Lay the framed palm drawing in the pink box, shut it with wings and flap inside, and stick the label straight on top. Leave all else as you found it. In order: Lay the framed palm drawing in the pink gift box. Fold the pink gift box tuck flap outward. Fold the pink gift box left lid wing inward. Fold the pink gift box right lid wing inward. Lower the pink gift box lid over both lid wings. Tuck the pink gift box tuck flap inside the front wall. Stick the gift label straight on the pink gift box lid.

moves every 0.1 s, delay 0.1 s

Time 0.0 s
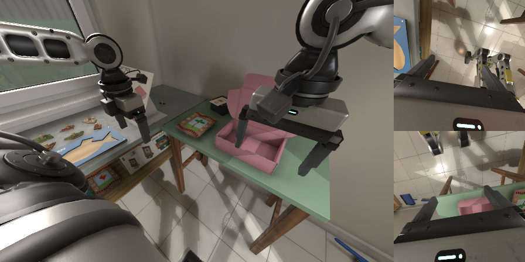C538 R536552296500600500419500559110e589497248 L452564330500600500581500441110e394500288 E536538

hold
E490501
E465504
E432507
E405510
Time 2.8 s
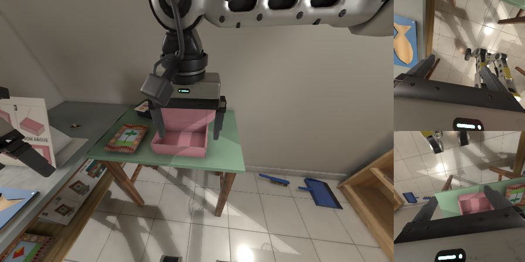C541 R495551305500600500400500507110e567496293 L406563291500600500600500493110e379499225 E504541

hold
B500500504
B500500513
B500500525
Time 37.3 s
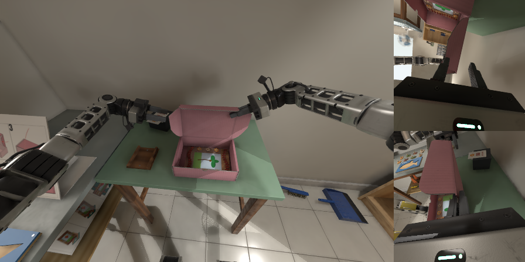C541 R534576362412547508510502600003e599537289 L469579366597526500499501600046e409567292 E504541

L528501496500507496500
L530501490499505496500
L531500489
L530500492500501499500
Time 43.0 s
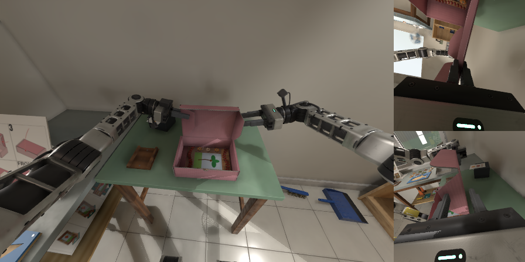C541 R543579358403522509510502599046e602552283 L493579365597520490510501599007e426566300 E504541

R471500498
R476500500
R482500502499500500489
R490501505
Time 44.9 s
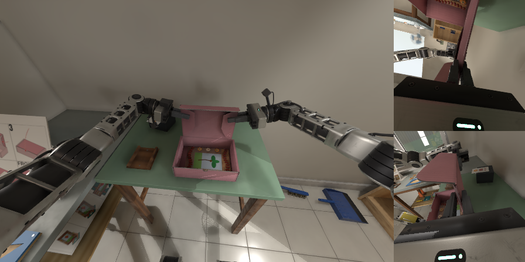C541 R532579360402520508509502600027e597554286 L493579365597521489511501599007e426566300 E504541

R510500493500501500512
R516500493 L499501498503499500500
R521500493500500500505 L499501493507500499500e487507492
R525503491 L498502487512500499500
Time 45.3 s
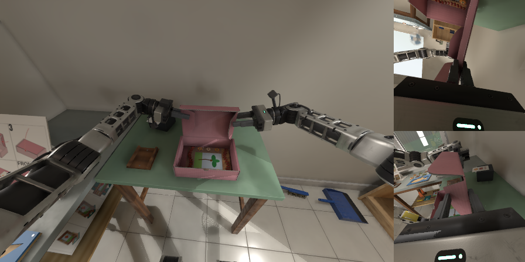C541 R537579357403520509510502599047e602553283 L493579364597521491510498599007e425567299 E504541

R525508488500499499524 L498503483516500499500
R522517480500499498500 L498505480519500498500
R518526473501498498500 L498506479521501498500
R512531469501498499500 L497508480522501498500
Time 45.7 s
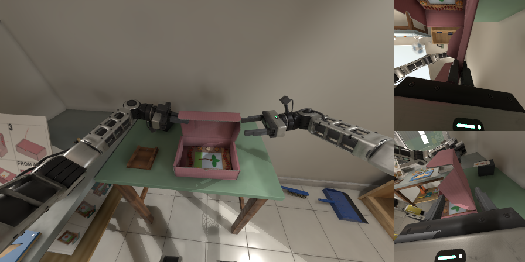C541 R546584350403522508509501600071e608553277 L492579357598520496509474596007e417573292 E504541

R505531470501498500500 L497510480522500498500
R496527477501499501500 L497512481521500498500
R489522484500499503500 L498513481521501498500
R485519488500499504500 L498514483521501498500
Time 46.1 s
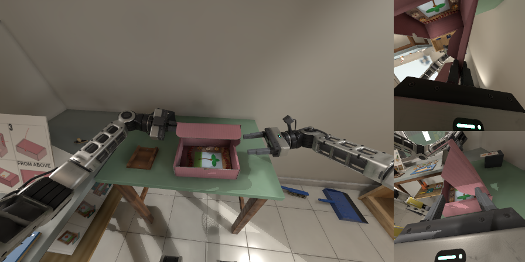C541 R547596339403521507507500600071e612558269 L491583349598518502508445583007e411580282 E504541

R484518490500500504500 L498516484521501498500
R486517493500500503500 L498517485521501498500
R489516495500500502500 L499518486521500498500
R494514498 L499518488520500498500
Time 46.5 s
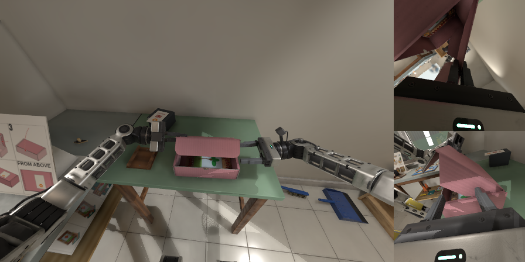C541 R541603335401516506506500600071e610563268 L490590342599514507507422562007e409587273 E504541

R498512499e495503503 L498516490518501498500
R499508500 L498512493512501498500
R500509499 L498507496506501498510
R501510499 L498503498499501499503
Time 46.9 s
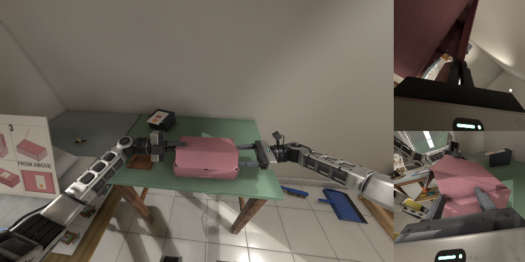C541 R540606335401514507507500600071e608566269 L490596339599510510505410543007e411592266 E504541

L496499499494501500518
L494498501491501500500
L491497502489500500528
L487495504488500501500
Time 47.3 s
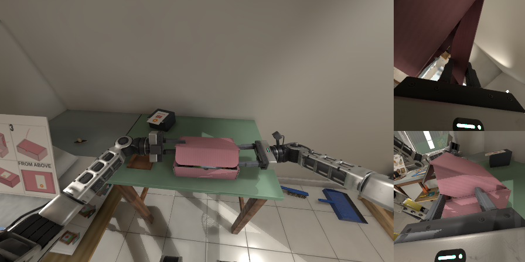C541 R540606335401513507507500600071e608566269 L488596338599510508505414550039e410591266 E504541

L482494505489500501507
L478495505491500501500
L476497504493500501500
L480498504
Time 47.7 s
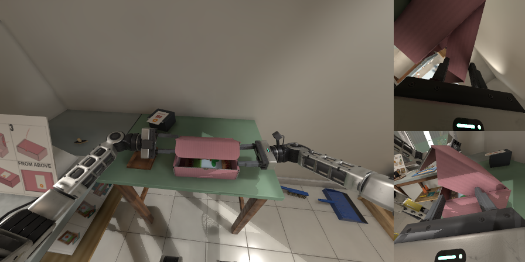C541 R540606335401513507507500600071e608566269 L481594340599513507506422562046e406588267 E504541

L486499503
L494500501
hold
hold
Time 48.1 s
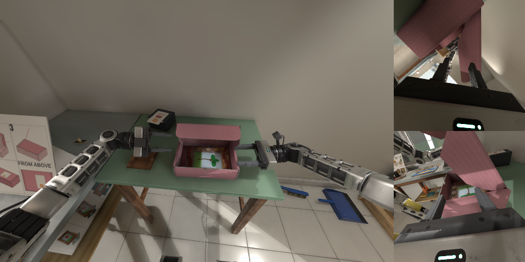C541 R540606335401513507507500600071e608566269 L475593341599513507506423564046e404586267 E504541

hold
hold
hold
L501501502
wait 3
L499493502497499502496
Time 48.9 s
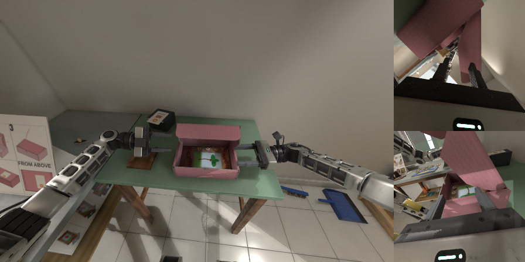C541 R540606335401513506507500600071e608566269 L476593341599513507506423563046e404586267 E504541

L498484504493497506500
L497470506487495511500e477476509
L497460506483493514500e474466515
L500454504480492516500
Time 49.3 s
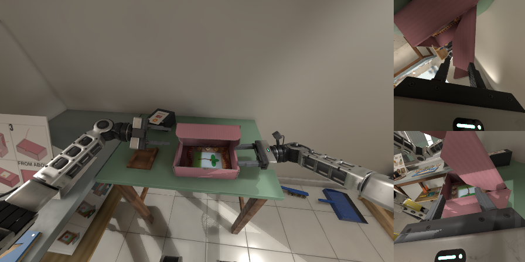C541 R540606335401513506506500600071e608566269 L475584343596526509511433574042e399581269 E504541

L506453501478492517500
L516458499478493518500
L527466497478493518500
L541479497478493517500
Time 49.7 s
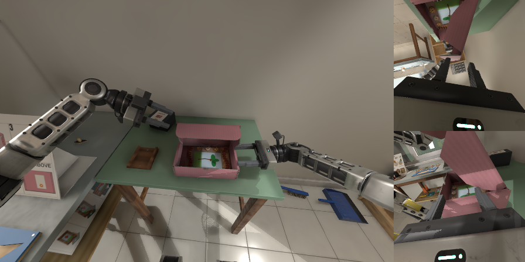C541 R540606335401513507507500600071e608566269 L479565342585552507516462591042e394564281 E504541

L551491498478493517500
L556500499479494516500
L555505498482494515500
L549512498486495512500
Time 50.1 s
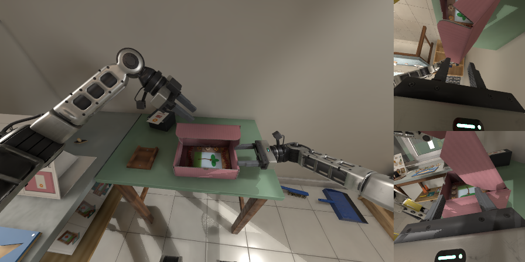C541 R540606335401513507507500600071e608566269 L500562341570572495512496599042e410554299 E504541

L541516499490496509500
L531520499494498505500
L521520497499499502500
L511521494504499500500
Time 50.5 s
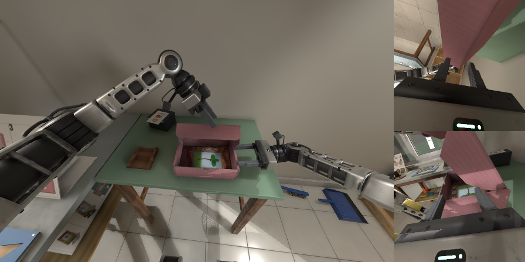C541 R540606335401513507507500600071e608566269 L516569340561578488507509599042e428551307 E504541

L505519491508499499500
L501519489512500499500
L500519488516500499500
L499521488518500499500
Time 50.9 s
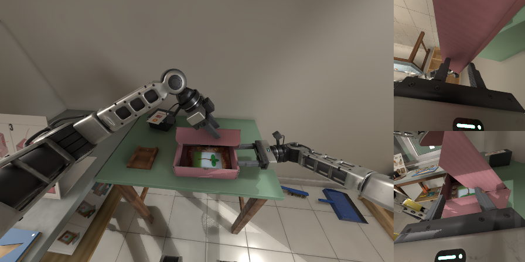C541 R540606335401513507507500600071e608566269 L518577336562579500507495600042e425556305 E504541

L499522489519500499500e481512488
L500524491519500499500
L500525493519500499500
L500525496518500499500
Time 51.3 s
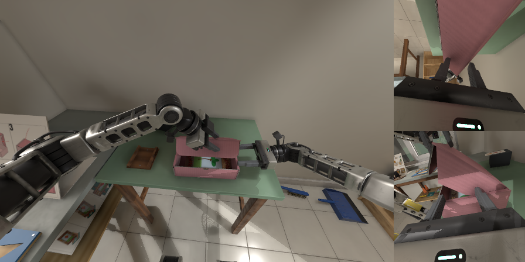C541 R540606335401513507507500600071e608566269 L518586331563574522506467594042e417562299 E504541

L500524498517500499500
L500522498516500499500e494523482
L500520497516500499500e497527478
L500517498514500499500e499528476
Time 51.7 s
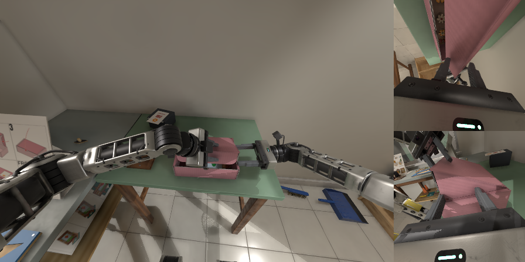C541 R540606335401513507507500600071e608566269 L518595329565566539506445583042e414571293 E504541

L499514497511500500500e501527476
L499511493508500500500e502525477
L499509490506499500500e502522477
L500508487504499500500e503521477
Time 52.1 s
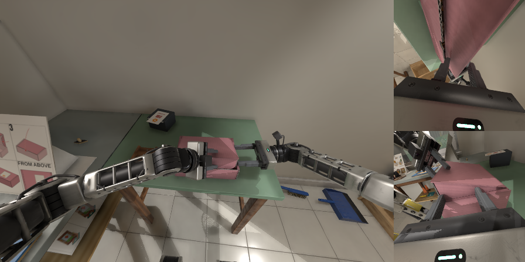C541 R540606335401513506507500600071e608566269 L518600326565558548505433574043e413582283 E504541

L500510487503500500500e503519477
L500514490503500500500
L500518494504500500500
L500519497504500500500
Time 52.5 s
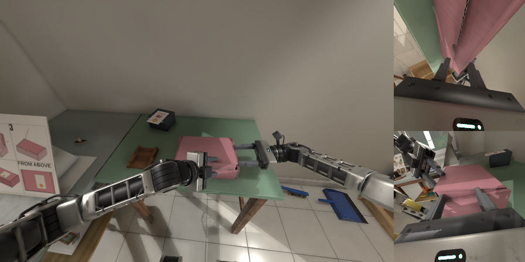C541 R540606335401513507507500600071e608566269 L517605321565555552505429570042e414589273 E504541

L500518500503500500500
L500514501503500500500
L500510501
L500506500501500500500
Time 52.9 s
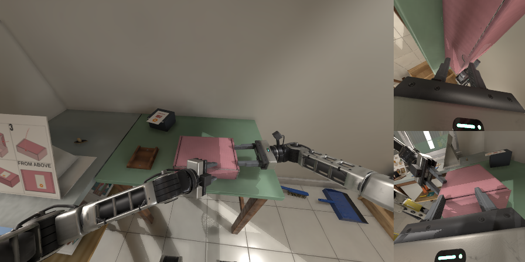C541 R540606335401513507507500600071e608566269 L517611321565552555504425566042e414592268 E504541

hold
hold
hold
L499493500499500500480
L498484499
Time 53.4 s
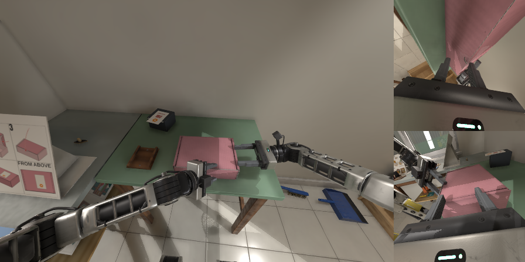C541 R540606335401513507507500600071e608566269 L517612320565552555504425566042e414593267 E504541

L492477503
L484472511e485483515
L473474521501499501500e476475515
L464478529502498502500
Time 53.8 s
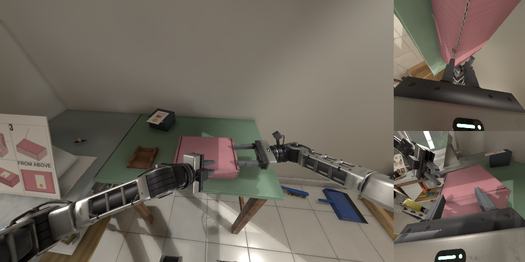C541 R540606335401513506507500600071e608566269 L514603322565552555504425566022e410589271 E504541

L458484533503497503500
L454491534505497505500
L452495534506496506500
L452496534506495506500e474476494
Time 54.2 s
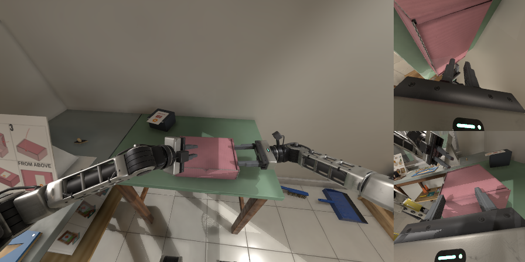C541 R540606335401513507507500600071e608566269 L496596335561553560506422563022e398578273 E504541

L452496534506495505500e477476494
L451496534507495505500e480477493
L451496534507495506500
L452496534507495506500
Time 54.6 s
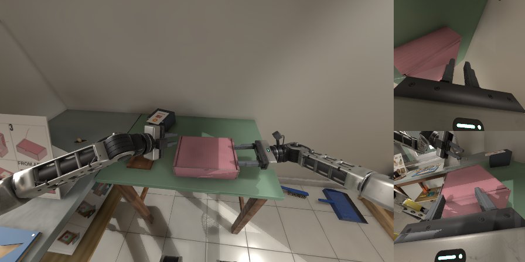C541 R540606335401513507507500600071e608566269 L476594349552551569508417555022e388567270 E504541

L452496534506495506500
L451496533506495506500
L451495534507495506500
L453497533507495506500e495488501
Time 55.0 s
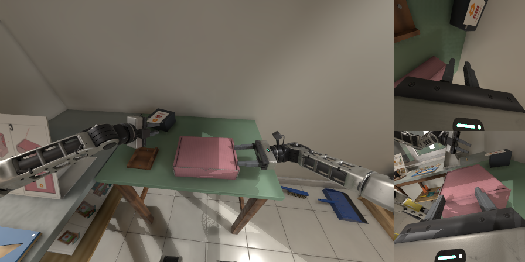C541 R540606335401513507507500600071e608566269 L455592363542548577512413548022e383561268 E504541

L460502531505495505500
L471509528504496504500
L485518524
L496523520501499501500
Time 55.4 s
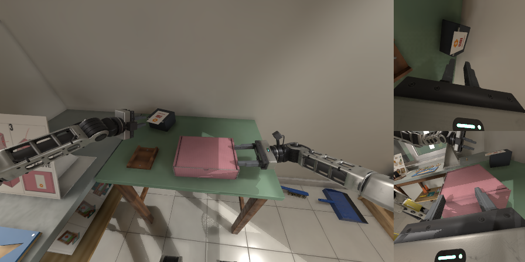C541 R540606335401513507507500600071e608566269 L438592376534544583515410541022e383558270 E504541

L502521514
L503515509
L502508505500500501500
hold
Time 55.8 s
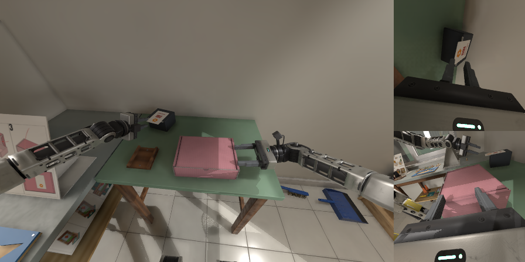C541 R540606335401513507507500600071e608566269 L437600383533543584515410541022e387562274 E504541

hold
hold
L501504503
L503507507
L506511512
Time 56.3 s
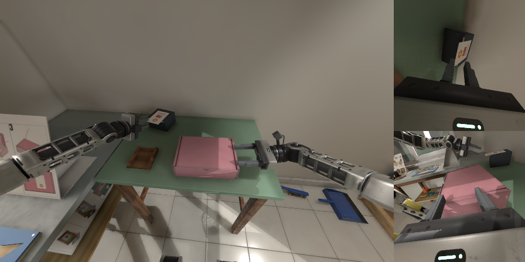C541 R540606335401513507507500600071e608566269 L438601383533544584516410540022e388563274 E504541

L507513516
L507511518
L507507517
L505504514
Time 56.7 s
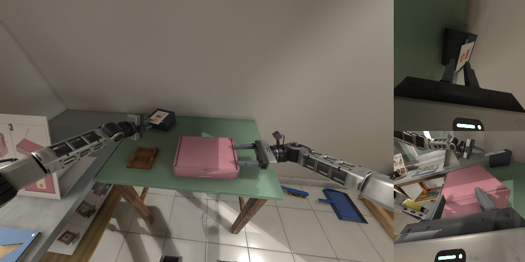C541 R540606335401513507507500600071e608566269 L440606389533544584516410540022e393565280 E504541

L503502509
L501501505
hold
hold
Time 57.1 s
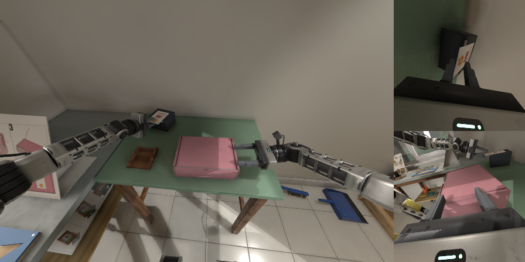C541 R540606335401513507507500600071e608566269 L442606393533543584516410540022e396564283 E504541

L501501500500500500478
hold
hold
hold
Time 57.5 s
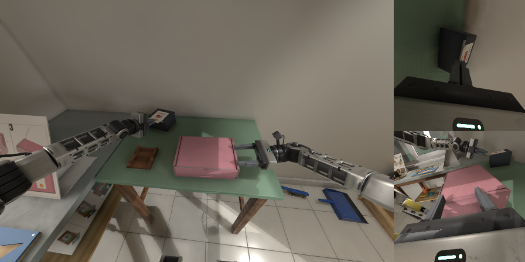C541 R540606335401513507507500600071e608566269 L442605394533542585515409539000e396565283 E504541

hold
hold
L500508499
L499505497
